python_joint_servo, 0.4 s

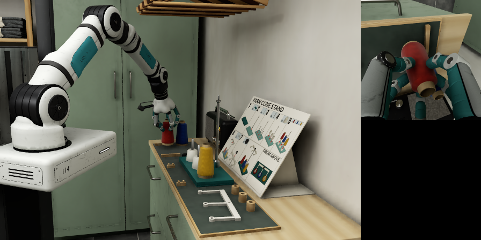R joints -84 43 80 0 35 19, 142 723 112, 4 37 -93, 41 84 35, 41, tips 0 -29 146, 26 -8 146, 18 23 146, -17 22 146, -26 -9 146. Torso joints 661. Base. Camera 691 -740 463, -31 93 -20, 95 32 1
arm.servo_j([-1.458, 0.759, 1.392, -0.003, 0.610, 0.326])
arm.gripper.move(0.041)
arm.move_thumb(0.000, -0.029, 0.146)
arm.move_index(0.026, -0.008, 0.146)
arm.move_middle(0.018, 0.023, 0.146)
arm.move_ring(-0.017, 0.022, 0.146)
arm.move_little(-0.026, -0.009, 0.146)
torso.move(0.661)
base.move(0.000, 0.000, 0.000)

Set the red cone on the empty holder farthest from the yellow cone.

arm.servo_j([-1.381, 0.592, 1.532, -0.005, 0.664, 0.351])
arm.gripper.move(0.026)
arm.move_thumb(0.000, -0.005, 0.133)
arm.move_index(-0.007, 0.002, 0.124)
arm.move_middle(-0.004, -0.005, 0.125)
arm.move_ring(0.005, -0.005, 0.125)
arm.move_little(0.005, 0.002, 0.125)
